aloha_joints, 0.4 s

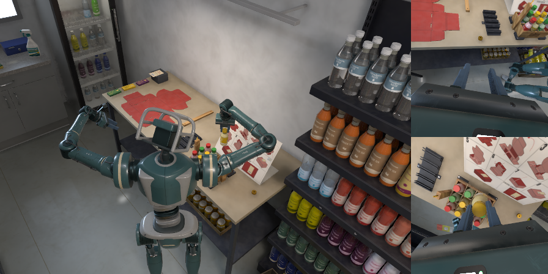R joints 136 69 -110 115 -76 98 54, 398 -326 1154, 20 -5 -98, -18 -98 1, 29. L joints 103 67 -100 75 -44 74 -68, 534 350 1086, 24 -67 -70, -94 -34 1, 42. Torso joints 412. Base. Camera -1032 -109 2331, 76 -5 -65, -5 -100 3
[1.794, 1.176, -1.745, 1.307, -0.768, 1.284, -1.188, 0.38, 2.378, 1.205, -1.925, 2.006, -1.321, 1.715, 0.951, 0.26, 0.412, 0.000, 0.000, 0.000]

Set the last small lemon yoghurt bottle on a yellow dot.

[1.795, 1.177, -1.745, 1.308, -0.768, 1.284, -1.187, 0.38, 2.298, 1.271, -2.040, 2.198, -1.449, 1.542, 1.027, 0.23, 0.412, 0.000, 0.000, 0.000]
